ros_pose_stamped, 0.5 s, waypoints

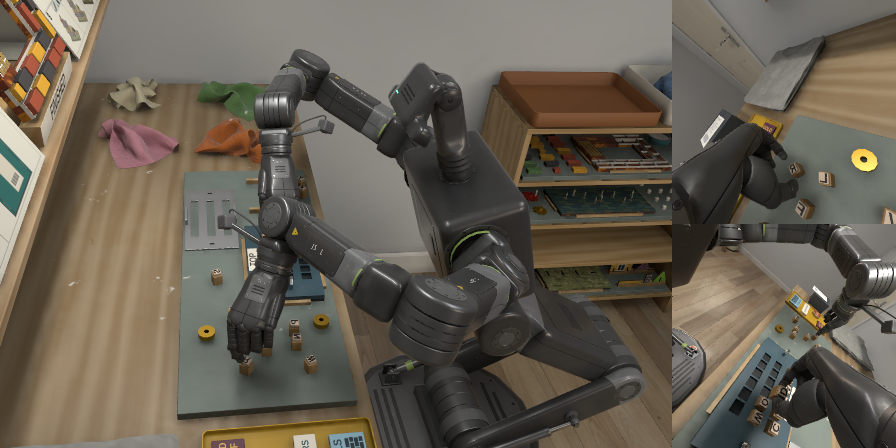R 435 -31 101, 0 -1 -100, -1 100 -1, 5, tips 15 32 124, 16 60 125, 7 44 63, -10 42 56, -22 42 51. L 532 266 72, -1 0 -100, -55 -84 1, 18, tips 15 -23 124, 15 -71 126, 7 -43 74, -10 -40 66, -21 -39 59. Base. Camera 592 1049 894, -19 -79 -58, -98 18 8
right_pose: {position: {x: 0.4355, y: -0.0314, z: 0.1007}, orientation: {x: -0.004, y: 1.000, z: -0.005, w: 0.000}}
right_gripper: {position: 0.0049}
right_thumb: {thumb_x: 0.0154, thumb_y: 0.0322, thumb_z: 0.1240}
right_index: {index_x: 0.0157, index_y: 0.0600, index_z: 0.1253}
right_middle: {middle_x: 0.0068, middle_y: 0.0443, middle_z: 0.0630}
right_ring: {ring_x: -0.0097, ring_y: 0.0419, ring_z: 0.0562}
right_little: {little_x: -0.0219, little_y: 0.0415, little_z: 0.0513}
left_pose: {position: {x: 0.5320, y: 0.2657, z: 0.0716}, orientation: {x: 0.958, y: -0.286, z: -0.004, w: 0.003}}
left_gripper: {position: 0.0184}
left_thumb: {thumb_x: 0.0148, thumb_y: -0.0234, thumb_z: 0.1242}
left_index: {index_x: 0.0150, index_y: -0.0707, index_z: 0.1255}
left_middle: {middle_x: 0.0067, middle_y: -0.0430, middle_z: 0.0736}
left_ring: {ring_x: -0.0101, ring_y: -0.0399, ring_z: 0.0656}
left_little: {little_x: -0.0211, little_y: -0.0390, little_z: 0.0594}
base: {forward: 0.0000, left: 0.0000, turn_left: 0.000}

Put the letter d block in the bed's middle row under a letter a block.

right_pose: {position: {x: 0.4346, y: 0.0078, z: 0.0672}, orientation: {x: -0.001, y: 1.000, z: -0.001, w: 0.002}}
right_gripper: {position: 0.0000}
right_thumb: {thumb_x: 0.0170, thumb_y: 0.0450, thumb_z: 0.1201}
right_index: {index_x: 0.0176, index_y: 0.0485, index_z: 0.1214}
right_middle: {middle_x: 0.0068, middle_y: 0.0448, middle_z: 0.0629}
right_ring: {ring_x: -0.0098, ring_y: 0.0416, ring_z: 0.0563}
right_little: {little_x: -0.0214, little_y: 0.0411, little_z: 0.0521}
left_pose: {position: {x: 0.5348, y: 0.2741, z: 0.0609}, orientation: {x: 0.960, y: -0.281, z: -0.004, w: 0.000}}
left_gripper: {position: 0.0179}
left_thumb: {thumb_x: 0.0146, thumb_y: -0.0233, thumb_z: 0.1242}
left_index: {index_x: 0.0153, index_y: -0.0712, index_z: 0.1255}
left_middle: {middle_x: 0.0066, middle_y: -0.0432, middle_z: 0.0734}
left_ring: {ring_x: -0.0101, ring_y: -0.0399, ring_z: 0.0654}
left_little: {little_x: -0.0207, little_y: -0.0391, little_z: 0.0594}
base: {forward: -0.0005, left: 0.0001, turn_left: 0.000}
